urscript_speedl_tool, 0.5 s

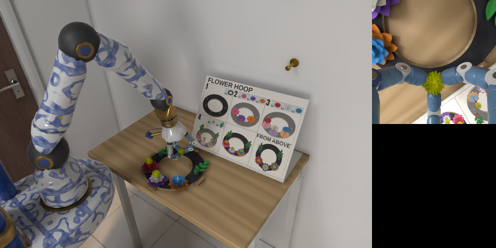R -74 702 855, 17 98 7, 48 -15 86, 21, tips 0 -18 132, 16 9 132, -16 9 132. Base. Camera 777, -5 56 83, 100 8 0

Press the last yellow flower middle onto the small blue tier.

speedl(in_tool([-0.093, -0.136, 0.014, 0.01, 0.01, 0.00]), a=5)
rq_move(245)
set_thumb([0.000, 0.000, 0.000])
set_index([0.000, 0.000, 0.000])
set_middle([0.000, 0.000, 0.000])
set_base([0.000, 0.000, 0.000])
